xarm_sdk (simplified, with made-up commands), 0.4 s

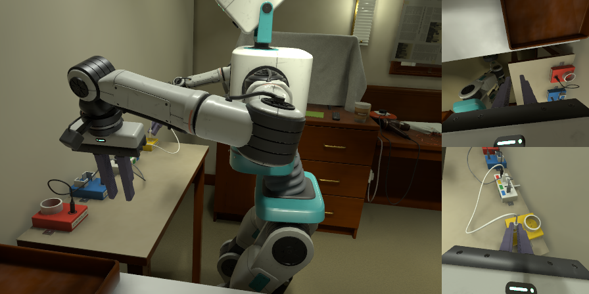R 512 -361 72, 32 63 -71, 89 -45 1, 11. L 332 414 187, -1 -30 -95, 100 -3 0, 26. Base. Camera 62 1032 527, 10 -94 -34, -99 -12 5
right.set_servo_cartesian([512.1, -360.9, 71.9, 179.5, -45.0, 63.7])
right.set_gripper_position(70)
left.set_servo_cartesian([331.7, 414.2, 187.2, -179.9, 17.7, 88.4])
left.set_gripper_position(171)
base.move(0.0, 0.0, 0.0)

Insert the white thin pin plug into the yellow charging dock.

right.set_servo_cartesian([511.2, -360.2, 62.5, 179.6, -44.9, 63.7])
right.set_gripper_position(0)
left.set_servo_cartesian([331.7, 414.3, 187.4, -179.9, 17.7, 88.4])
base.move(-0.1, 0.1, 0.0)
